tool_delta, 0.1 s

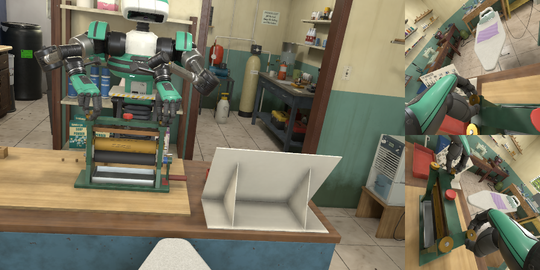R -346 351 1151, -2 100 -1, 80 1 -60, 19, tips 17 30 124, 23 64 124, 6 64 125, -10 41 58, -21 40 52. L -98 350 1180, -1 100 -1, -56 0 83, 20, tips 15 -30 124, 23 -65 125, 6 -64 125, -10 -40 57, -21 -40 52. Base. Camera 630, 4 31 95, 99 -12 0

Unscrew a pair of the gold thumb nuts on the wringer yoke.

R500500500498501458485t499509498i500497499m500495499r500500499l500501499 L500500500500499458485t501493498i500504499m500503499r499500500l500500500 B500500500
